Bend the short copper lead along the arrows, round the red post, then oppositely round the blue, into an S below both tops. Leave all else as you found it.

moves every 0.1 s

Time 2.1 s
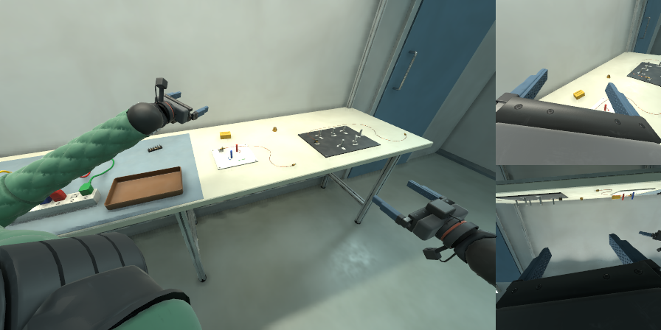C537 R603590344469507595407517468110e683599183 L451554423537507593587532463110e332594308

R500499499500500500497 L500498498
R495499504497499503500 L498494500499501500500
R488499512493499508489 L494487503497501500500
R480499523486499515500 L489479506495502501500
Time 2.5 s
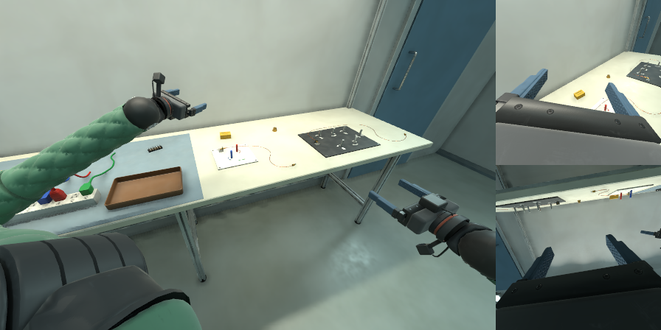C537 R599591348467512594406507466099e684598188 L449550424538510592587531461110e332592308

R474500531480499521488 L486473509493503501500
R469499534475499524500 L483467510492504500500
R469500533473501525487e499487565 L481464510492504500500
R470500531472503525500e494494562 L481464509492504501500
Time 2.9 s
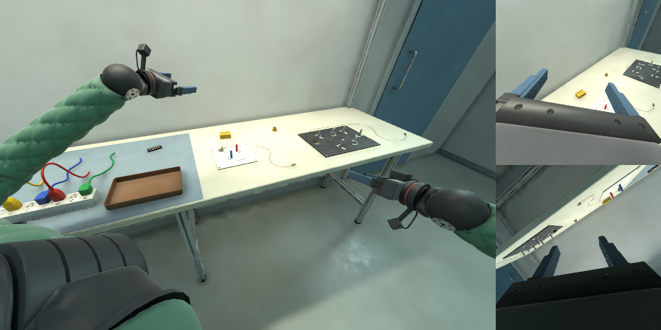C537 R586591363459532585412460473074e685591213 L442537429543521588584526452110e331585311

R471500530471505525486 L483465509492504501500
R473500529470507522500 L486471507493504501500
R473502528469508521487 L489477505495503500500
R474502527470510520500 L493485503497501500500
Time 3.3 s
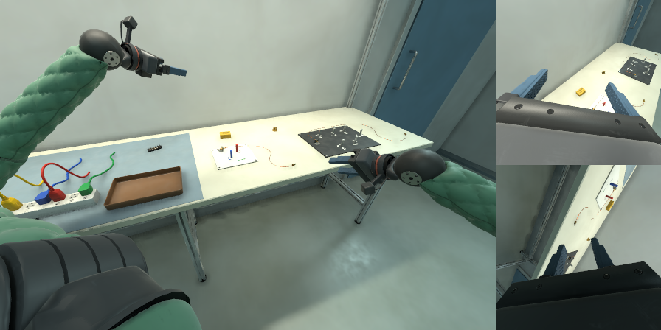C537 R574593376453554570432428509047e680589239 L436526432548530583581522445110e332580316

R475501526470512518490
R475502526469513516500 L500496498
R475503526469515515494
R474505527469517514500
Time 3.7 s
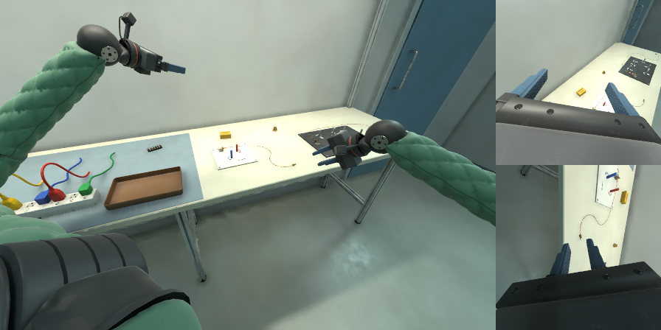C537 R563595388450571550458430557031e669586263 L436525432547531582581522445110e333579317

R474506527469517512500
R474509527469518509500e464488553
R474514528468520507500e461487552
R475521527469521505500e458492549
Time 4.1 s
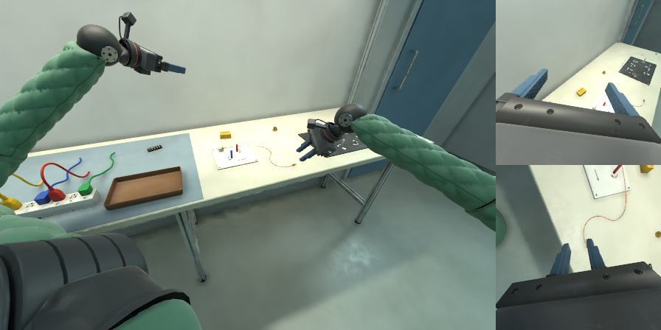C537 R551601401451583527488463592031e655582285 L436525432547531583581522445110e333579317

R476528525470521504500e456497545
R479531522474519502500e458502538
R483533518480515500500
R488528512488509499500
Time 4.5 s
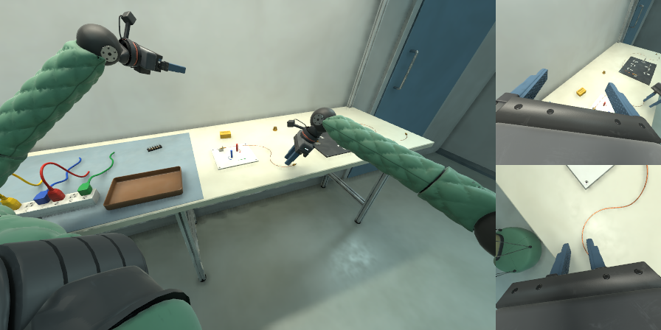C537 R542615410453588507513499599031e639582300 L436525432547531583581522445110e333579316

R493519507
R497510504500501500500
hold
hold
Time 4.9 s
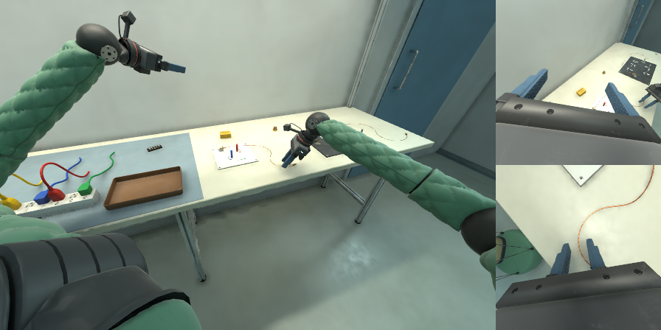C537 R541619412453588506515501599031e635584302 L436525432547531583581522446110e333579316

hold
hold
R500499499
R500498498 L501498498
L501497497
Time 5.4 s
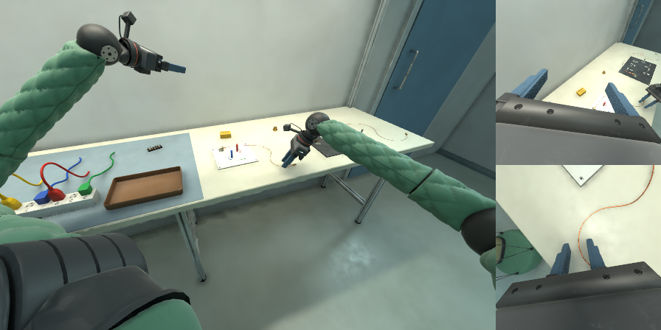C537 R541619412454588507515500599031e635584302 L436525432547531583581522445110e333579317

R501497498 L501496497
hold
R500498498
hold
R500498499500500500489
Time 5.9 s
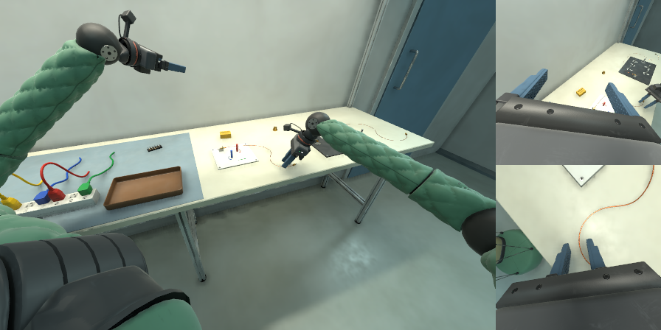C537 R541619412454588507515500599031e635584302 L436525432547531583581522445110e333579317

R500500499
R500503498 L501498498
R501504498
R501504499
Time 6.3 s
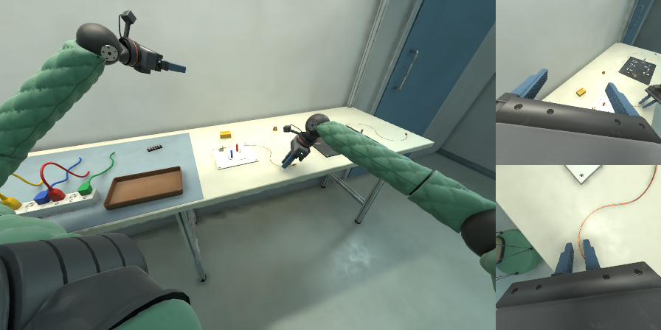C537 R541621412454588507515500599020e635585302 L436525432547531583581522445110e333579317

R500504499
R499504498500501500500
R500504498
R500505498
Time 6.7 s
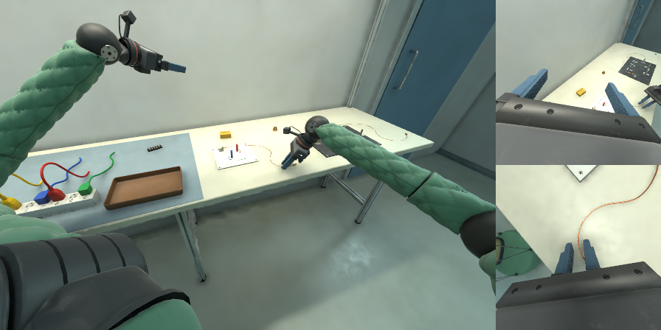C537 R541622412454588507516500599020e635586302 L436525432547531583581522445110e333579317

R500498498
hold
hold
hold
hold
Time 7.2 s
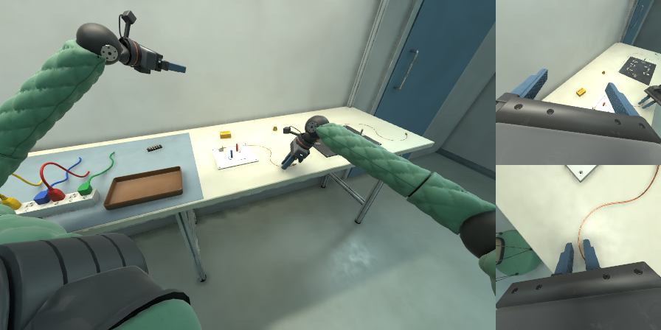C537 R541622412454588507516500599020e635586302 L436525432547531583581522445110e333579317

hold
R501498499501500500480
hold
hold
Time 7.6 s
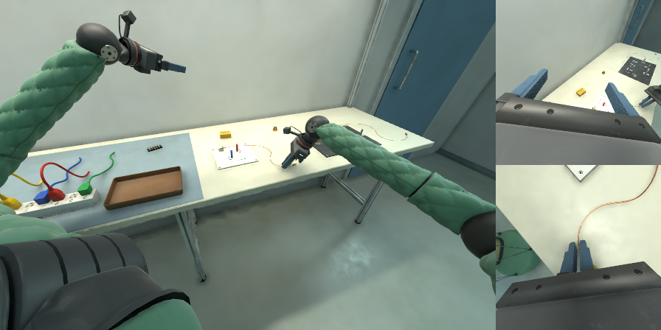C537 R541622412454588508516500599000e635586301 L436525432547531583581522445110e333579317

hold
hold
hold
R503495494500504500500
R506492489499508500500
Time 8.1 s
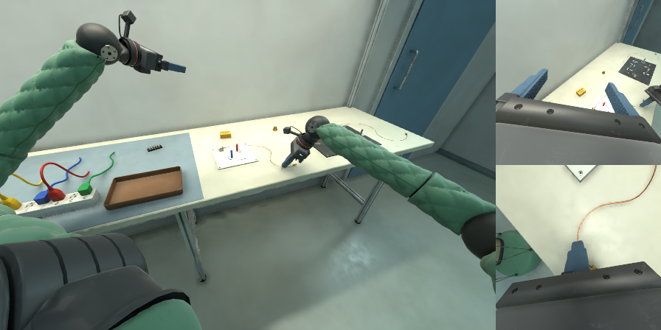C537 R542622411454588509518500598000e636586301 L436525432547531583581522445110e333579317

R509492485500510500500
R511496482500512500500
R512498478500515500500
R513499474500518500500
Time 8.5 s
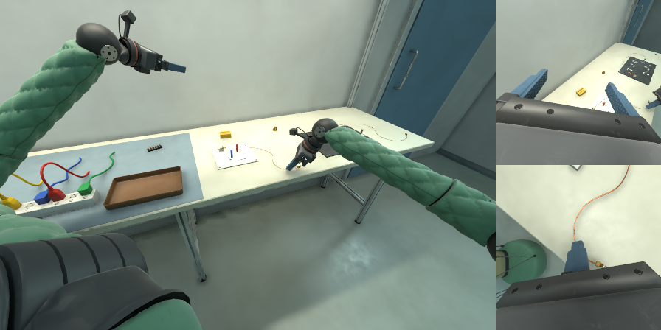C537 R546620404457588517536500593000e645586293 L436525432547531583581522445110e333579317

R512498472500519500500e522499479
R509498471500518500500
R505498473500517500500
R502500475500516501500
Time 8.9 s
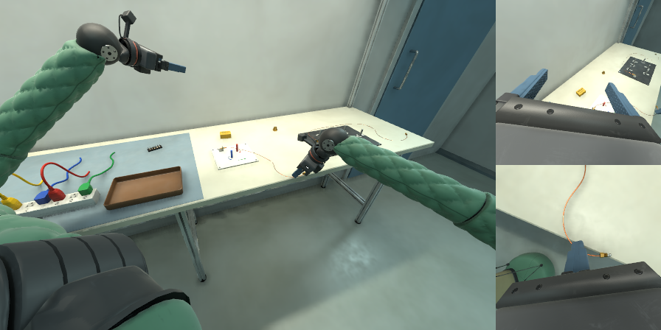C537 R549620392463588529560500580000e655586284 L436525432547531583581522445110e333579317

R499503479499515500500
R496507482499513500500
R491512482500511500500
R487515482500510499516 L500498498
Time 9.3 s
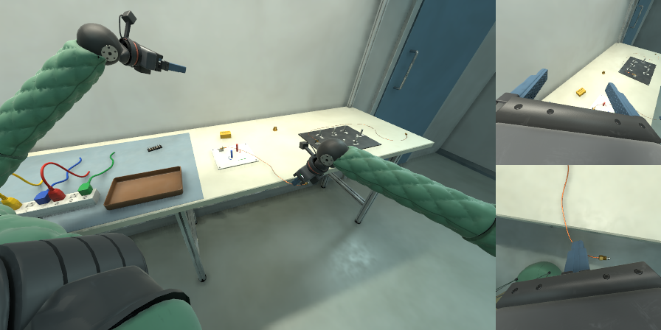C537 R548623385468588535574500567000e657589280 L436525432547531583581522445110e333579317

R484510482499509499500
R480506481499509500500
R476501482501509501500e490507509
R473500484503509501500
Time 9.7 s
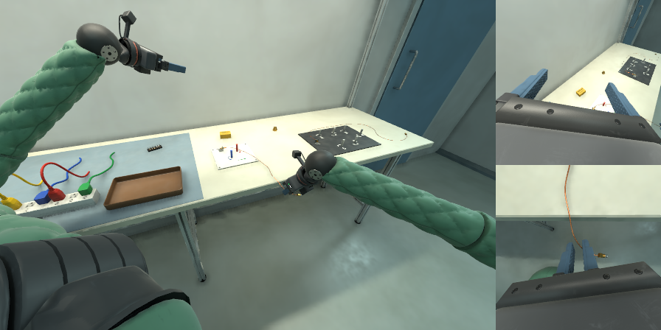C537 R538627377474588541584500554016e654593281 L436525432547531583581522445110e333579317

R470499490504509502500
R469498497505508503500 L501498498
R474498504505506503500
R480498507505504502500
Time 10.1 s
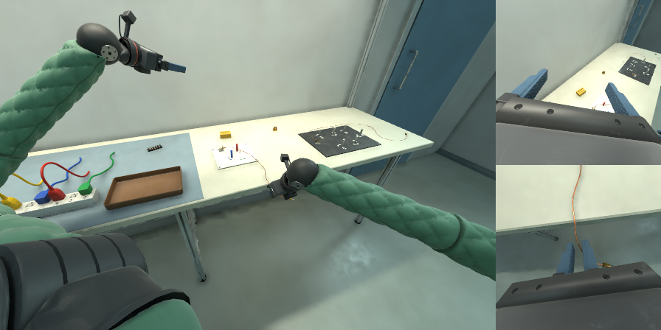C537 R526627376476584549590500543016e647598287 L436525432547531583581522445110e333579317

R490499505503502501500
hold
hold
R501498498500500500484
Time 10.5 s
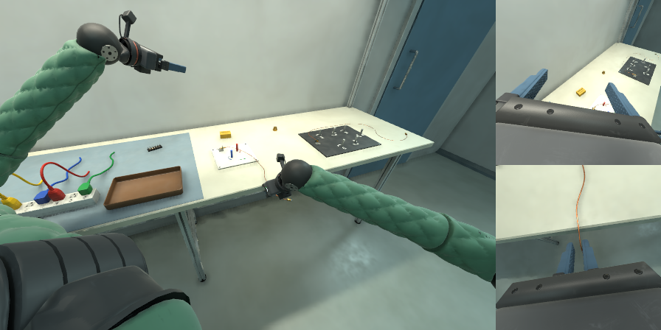C537 R523627377476582552591500542016e645599288 L437524432547531583581522445110e333578317

hold
hold
R499498499
hold
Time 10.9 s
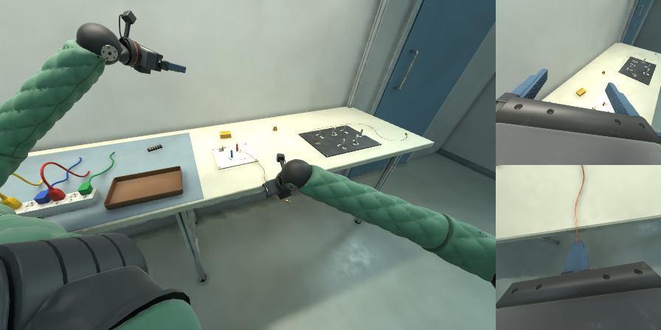C537 R523627377476582552591500542000e645599288 L436525432547531583581522445110e333579317

hold
hold
R498494495497500499500
R495488491494501498500
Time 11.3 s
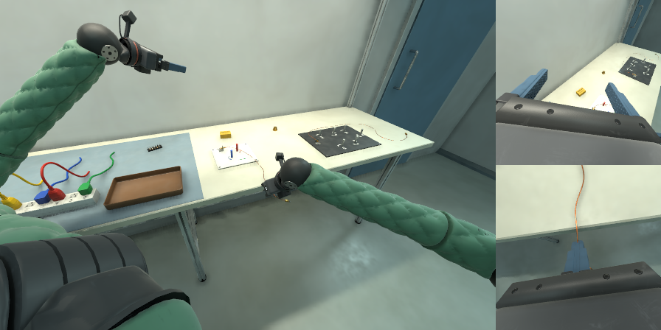C537 R522625376477584549591500542000e645598289 L437524432547531583581522445110e333578317

R493483490493502497500
R491479489493502497500e488481518
R487477489494501499500
R483478489496501502500
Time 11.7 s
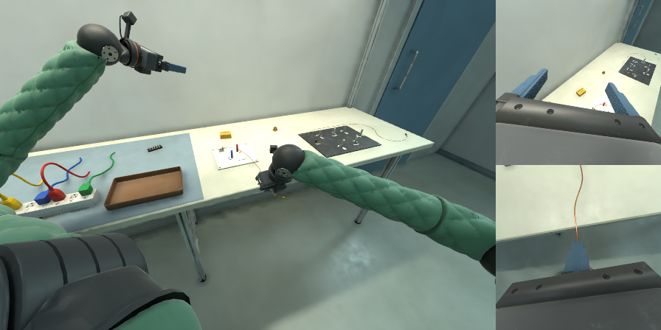C537 R518617372480589542592502540000e641592295 L437525432547531583581522445110e333579317

R473474489495501506500
R464469490493501508500
R456464493492500510500
R454464496492500511500
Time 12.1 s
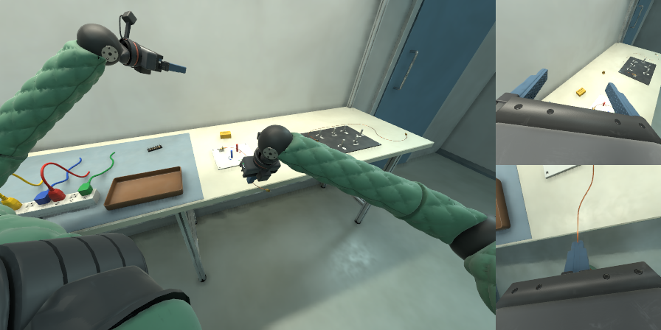C537 R501604370470590533591517538000e631590303 L437525432547531583581522445110e333579317

R454465501492501511500
R453465505492501512500e461498524
R453468509493501512500
R452470513494502512500
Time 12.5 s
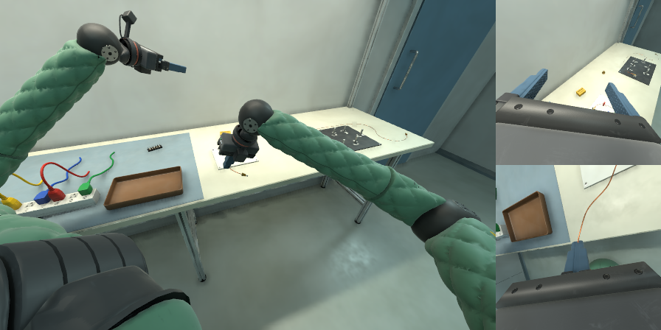C537 R481591373456587523587536532000e616589313 L437525432547531583581522445110e333578317

R451473517495503511500
R452477520497504510500
R451482523498506510500
R451486526498507509500
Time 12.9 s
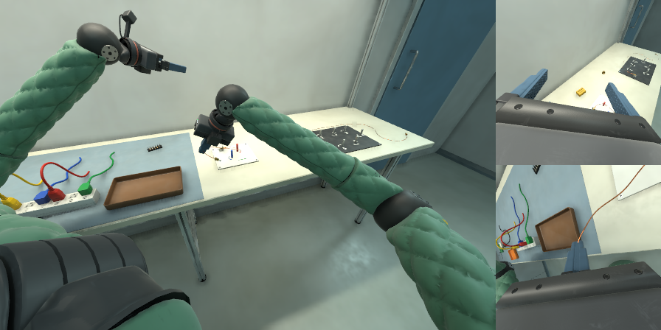C537 R460583383446581522584550523000e597589321 L437525431547531583581522446110e334578317

R452492528500507507500
R453498530501507506500
R456505528502507504500e456498509
R459511524503507503500e466489508
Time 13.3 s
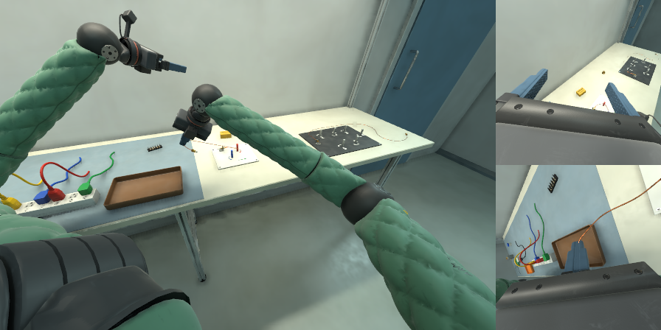C537 R441584396443578528582555514000e578588325 L437525431547531583581522446110e334578317

R466518516504505502500e480478508
R475525506505503500500e489476507
R483531494506502498500e493491503
R489537486506500495500e493505500 L501497498
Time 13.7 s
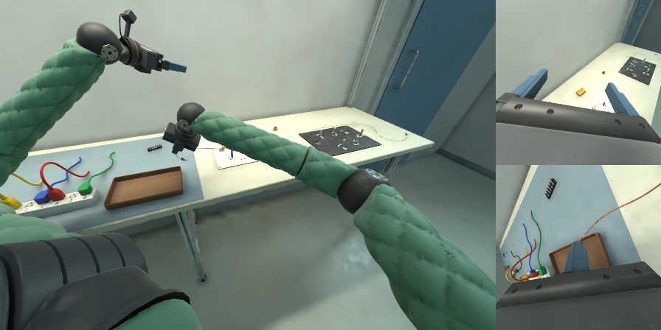C537 R432597398447577536585552513000e574579328 L437525431547531583581522446110e334578317

R498535479504498494500e500509498
R505530474503497493500
R510521475503496493500
R510512479502496495500 L500498498
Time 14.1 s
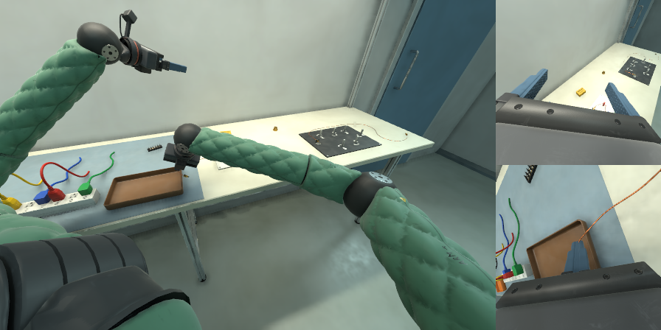C537 R434609390454580538589543517000e578581327 L437525431547531583581522445110e334578317

R505506486
R500501493
R498499496499499500500
L500498498
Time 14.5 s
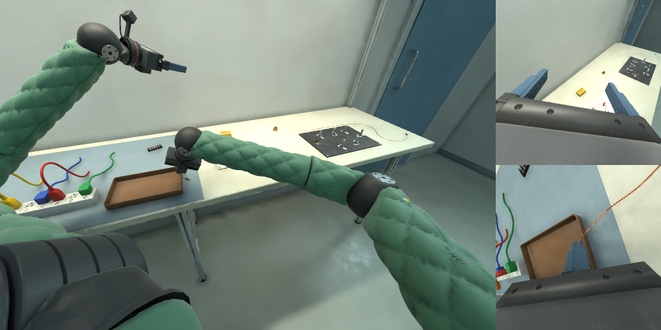C537 R436611388455581538590540519000e579581327 L437525431547531583581522445110e334578317

R498498496500499500500
R499498495
R505499490500499497500
R512501485500499494500
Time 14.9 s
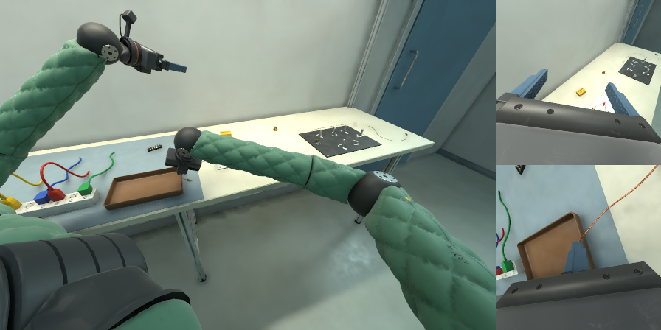C537 R437611387457582538590538519000e580580327 L437525431547531583581522445110e334578317

R518503481500499491500
R521505479500498490500e508486501
R520506481501498490500
R520507483501499490500
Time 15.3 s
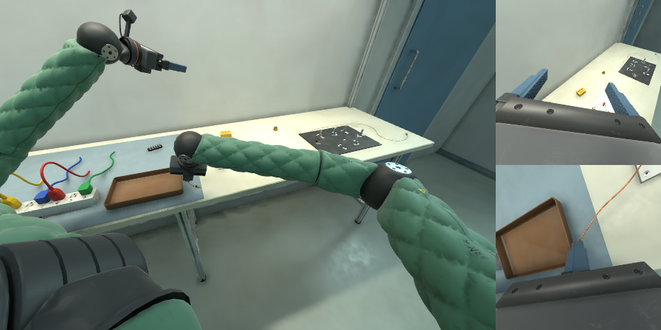C537 R446613380469587538595525521000e585574327 L437524431547531583581522445110e334578317

R525511483501499489500
R533514480502497487500
R543511479503494489500e527489494
R550507481503491492500e541489489
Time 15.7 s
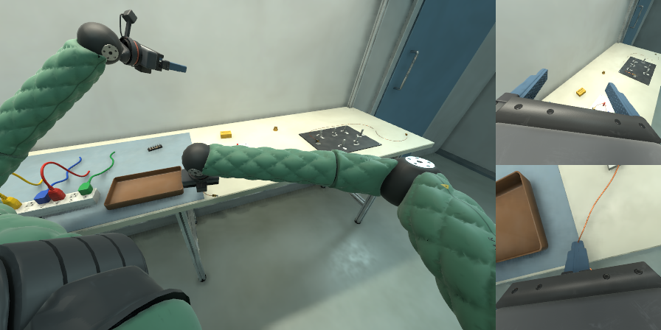C537 R463619371482590541596506528000e594569325 L437525431547531583581522445110e334578317

R554503486502489495500e549494484
R554501491502489497500e549497481
R553500497502488498500e550496478
R554499502502488499500e549498475
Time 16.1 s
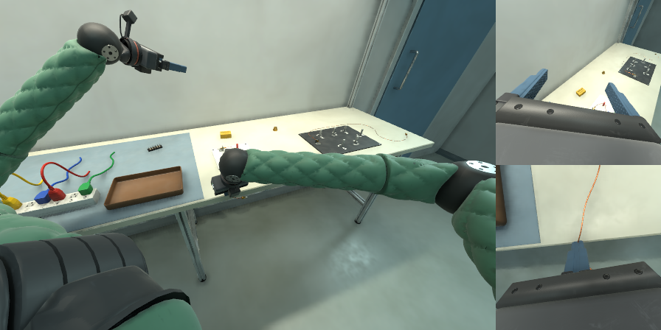C537 R483620369479589541590501543000e617565317 L437524432547531583581522445110e334578317

R554498507501488500500e547499473
R553499512501487500500e542500473
R550499517501487500500e536499475
R550499522500487500500
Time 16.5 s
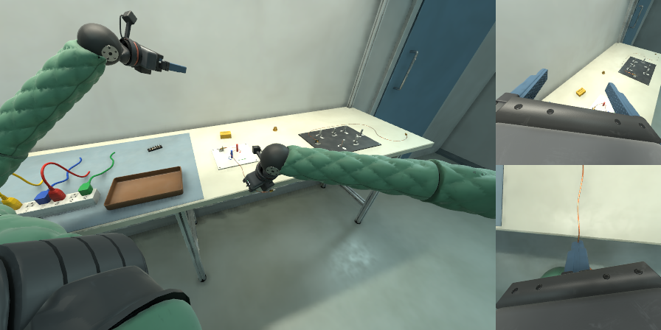C537 R506620374471588537580500560000e638564304 L437525432547531583581522445110e333578317

R545498526500488500500
R542498530500488500500
R540499535501487500500
R537498538501487500500e503504497
